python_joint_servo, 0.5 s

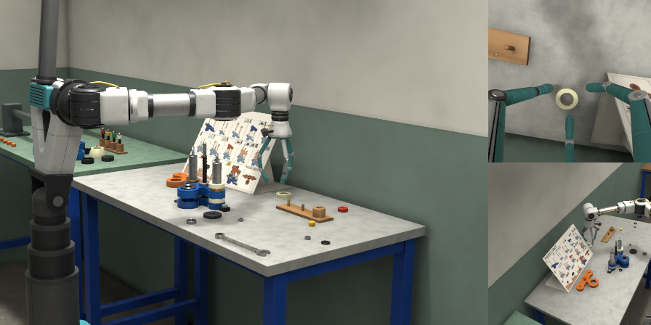R joints 96 25 -93 65 92 -89 -33, 749 -190 69, -1 0 -100, 30 95 0, 65, tips 0 -38 199, 34 19 199, -34 19 199. Torso joints 281. Base. Camera -815 -2115 644, 58 79 -21, 81 -59 1
arm.servo_j([1.682, 0.441, -1.617, 1.133, 1.600, -1.545, -0.573])
arm.gripper.move(0.065)
arm.move_thumb(0.000, -0.038, 0.199)
arm.move_index(0.034, 0.019, 0.199)
arm.move_middle(-0.034, 0.019, 0.199)
torso.move(0.281)
base.move(0.000, 0.000, 0.000)

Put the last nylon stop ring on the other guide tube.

arm.servo_j([1.648, 0.356, -1.620, 0.949, 1.585, -1.509, -0.636])
arm.move_thumb(0.000, -0.039, 0.199)
arm.move_middle(-0.034, 0.020, 0.199)
